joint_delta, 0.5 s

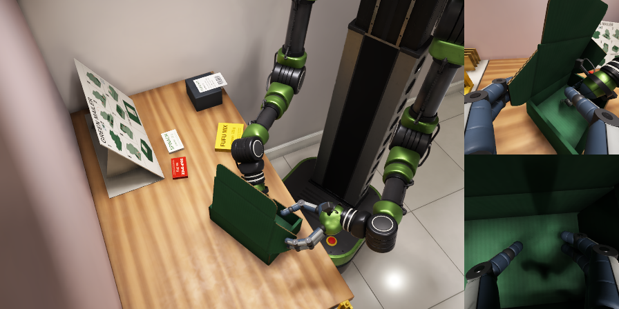R joints -16 5 91 32 -65 91, 571 -47 22, 43 -6 -90, -1 -100 6, 60, tips 0 -39 145, 12 38 146, -12 38 146. L joints 14 3 94 78 -101 16, 570 120 166, 68 -67 -29, -70 -71 0, 74, tips 0 45 145, 12 -44 147, -12 -48 147. Torso joints 658. Base. Camera 1060 364 1158, -46 -41 -79, -66 75 -1

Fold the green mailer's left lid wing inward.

R501502476505513490503t500496501i500500500m500496501 L429462549495565527496t500500500i500500500m500507500 T499 B500500500
